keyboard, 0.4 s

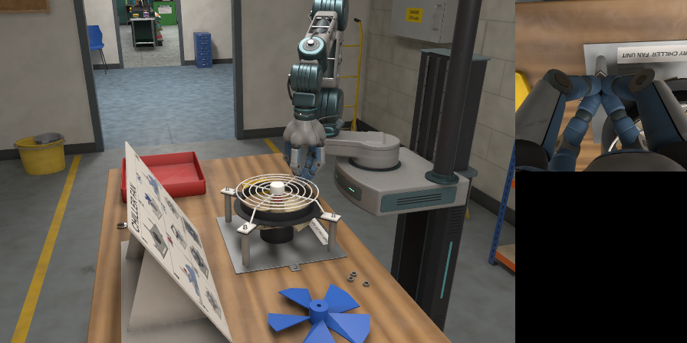R 121 477 1134, 0 100 0, -54 0 -84, 6, tips 0 -12 158, 13 0 157, 0 13 158, -13 0 158. Base. Camera 597, 0 38 92, 100 1 0

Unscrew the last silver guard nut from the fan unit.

> q52 x6 index -1 0 0 middle 0 -1 1
